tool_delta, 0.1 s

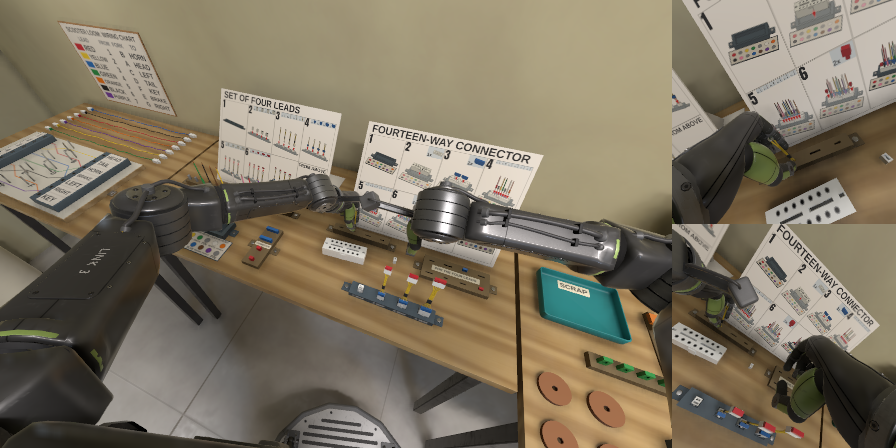R 164 458 345, 0 100 -1, 37 1 93, 7, tips 18 31 106, 18 63 108, 6 44 74, -10 40 66, -22 39 60. L 52 572 502, 21 97 -7, -32 0 -95, 10, tips 15 -29 125, 15 -64 126, 6 -44 74, -10 -40 66, -22 -39 59. Base. Head 6 49. Camera 1428, 0 75 66, 100 0 0

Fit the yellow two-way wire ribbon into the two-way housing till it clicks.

R500500500500500500499t500500500i500499500m500500500r500500500l500500500 L500500499500500500498t500497500i500502500m500500499r500500500l500500500 B500500500
